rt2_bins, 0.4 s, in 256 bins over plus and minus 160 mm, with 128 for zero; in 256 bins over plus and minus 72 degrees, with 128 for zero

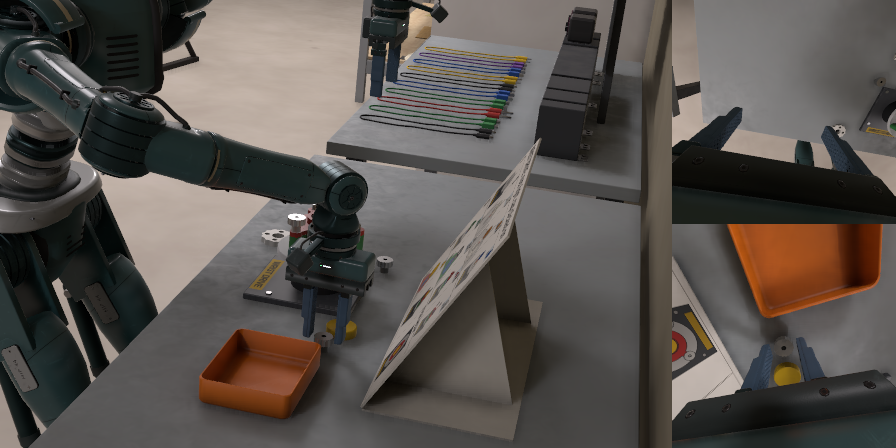R 512 -222 851, -1 0 -100, -100 4 1, 35. L 440 352 1062, 0 0 -100, 0 -100 0, 110. Base. Camera 841 -1533 1540, -22 90 -37, 96 27 8

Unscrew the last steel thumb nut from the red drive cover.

0 128 128 179 128 127 69 175 128 128 128 128 128 128 0 128 128 128
